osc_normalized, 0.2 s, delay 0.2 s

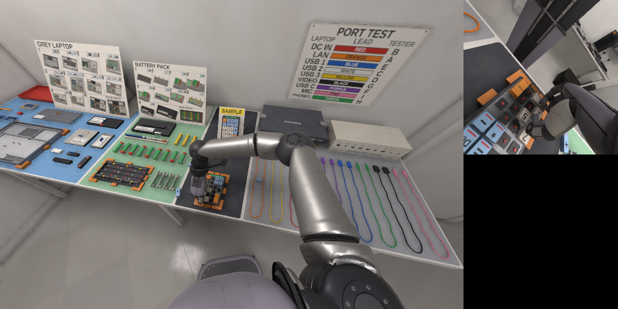R 394 62 26, 15 -5 -99, -93 34 -15, 13, tips 14 21 91, 15 56 89, 6 37 62, -8 34 55. Base. Head -8 52. Camera 124 -11 612, 61 -9 -79, -14 -99 0

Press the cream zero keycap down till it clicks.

[-0.004, 0.001, -0.005, 0.000, 0.000, 0.000, 0.61, 0.000, 0.000, 0.000, -0.003, 0.023, 0.017, 0.000, 0.000, 0.000, 0.000, 0.000, 0.000, 0.000, 0.000, 0.000, 0.000, 0.000]
